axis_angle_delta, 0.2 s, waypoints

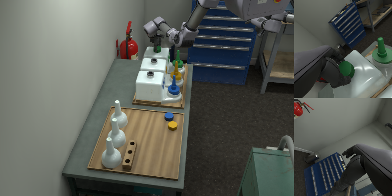R 309 -300 329, 56 -32 -77, 83 26 49, 96, tips 15 -12 123, 26 105 124, 5 106 125, -16 106 122, -40 102 103. L 525 303 196, 1 0 -100, -78 63 0, 44, tips 17 -18 124, 23 -78 125, 5 -75 126, -12 -43 56, -28 -40 50. Base. Camera -1146 997 1234, 73 -27 -63, -36 -93 -1

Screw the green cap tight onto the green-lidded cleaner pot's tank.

right position: 0.0 0.0 0.0; thumb: 0.0 0.0 0.0; index: 0.0 0.0 0.0; ring: 0.0 0.0 0.0
left position: -0.1 0.0 0.0; rotation: -0.05 0.06 -1.00 0.7; gripper: 3.1; thumb: 0.0 -0.1 0.0; index: 0.0 0.0 0.0; middle: 0.0 0.0 0.0; ring: 0.0 0.0 0.0; little: 0.0 0.1 0.1
base: 0.0 0.0 0.0
